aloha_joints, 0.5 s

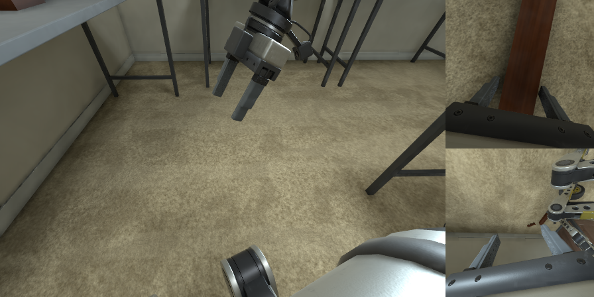R joints 134 57 -124 110 -46 67 131, 399 -171 693, 0 48 -88, -100 0 0, 80. L joints -14 27 -36 23 -89 -9 11, 54 483 30, 19 32 -93, 86 -51 0, 78. Torso joints 17. Base. Head -24 46. Camera 114 -33 891, 64 -28 -72, -41 -91 0
[-0.236, 0.465, -0.631, 0.405, -1.557, -0.160, 0.186, 0.71, 2.342, 0.993, -2.168, 1.924, -0.806, 1.170, 2.280, 0.73, 0.017, 0.000, 0.000, 0.000, -0.417, 0.803]

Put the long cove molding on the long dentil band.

[-0.359, 0.488, -0.625, 0.634, -0.899, -0.194, -0.457, 0.71, 2.342, 0.993, -2.168, 1.924, -0.806, 1.170, 2.280, 0.73, 0.017, 0.000, 0.000, 0.000, -0.416, 0.803]
